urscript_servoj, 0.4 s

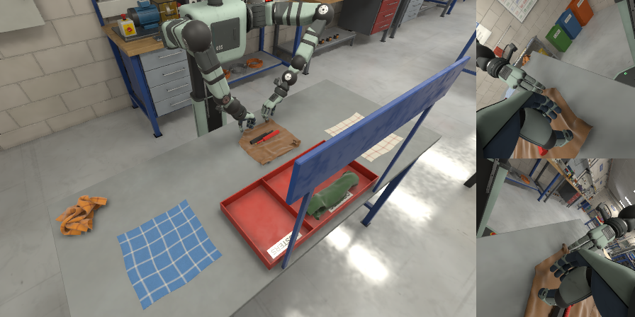R joints 111 8 14 112 -21 -8 -102, 353 -52 48, 0 0 -100, -22 98 0, 32, tips 13 17 105, 18 62 105, 3 61 105, -11 62 102. L joints 101 40 38 121 12 0 -114, 341 99 49, 0 0 -100, 1 100 0, 32, tips 12 -17 105, 18 -62 105, 3 -61 105, -10 -62 102. Torso joints 836. Base. Camera 1082 -582 770, -58 39 -72, 57 82 -1
servoj([1.9386, 0.1320, 0.2381, 1.9628, -0.3590, -0.1355, -1.7831]) # right
rq_move(154) # right
set_thumb([0.013, 0.017, 0.105]) # right
set_index([0.018, 0.062, 0.105]) # right
set_middle([0.003, 0.061, 0.105]) # right
set_ring([-0.011, 0.062, 0.102]) # right
servoj([1.7656, 0.7039, 0.6591, 2.1100, 0.2032, -0.0051, -1.9854]) # left
rq_move(153) # left
set_thumb([0.012, -0.017, 0.105]) # left
set_index([0.018, -0.062, 0.105]) # left
set_middle([0.003, -0.061, 0.105]) # left
set_ring([-0.010, -0.062, 0.102]) # left
set_torso([0.836])
set_base([0.000, 0.000, 0.0000])

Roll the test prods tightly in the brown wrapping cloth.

servoj([1.9319, 0.1152, 0.2413, 1.9384, -0.3593, -0.1650, -1.7944]) # right
servoj([1.7505, 0.6984, 0.6576, 2.1000, 0.1945, -0.0009, -1.9913]) # left
set_thumb([0.013, -0.017, 0.105]) # left
